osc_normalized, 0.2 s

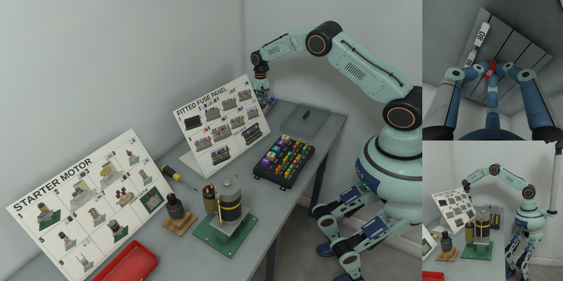R 319 -533 45, -1 0 -100, 79 -62 -1, 11, tips 0 -15 147, 10 7 147, -10 6 148. Base. Camera 687 688 774, -5 -80 -60, -99 14 -10

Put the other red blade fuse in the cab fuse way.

[-0.004, 0.012, 0.140, 0.000, 0.000, 0.000, 0.89, 0.000, -0.014, -0.001, -0.016, -0.011, -0.003, -0.014, 0.013, 0.002, 0.000, 0.000, 0.000]
